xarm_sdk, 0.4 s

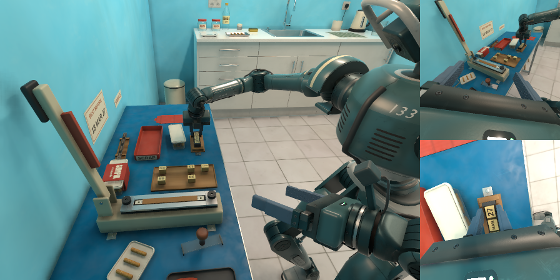R 454 -491 782, -5 -34 -94, -99 13 1, 29. L 420 128 1011, 52 -81 -27, -83 -40 -39, 110. Camera 619 391 1333, -21 -81 -55, -97 24 2
right.set_servo_cartesian([453.6, -491.3, 782.2, 179.5, -20.1, -97.1])
right.set_gripper_position(223)
left.set_servo_cartesian([420.0, 127.7, 1010.7, -124.8, -61.9, -116.1])
left.set_gripper_position(850)

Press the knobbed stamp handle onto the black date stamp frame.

right.set_servo_cartesian([456.3, -476.8, 860.8, 179.7, -20.1, -96.1])
left.set_servo_cartesian([421.4, 178.5, 980.5, -151.6, -51.2, -78.9])
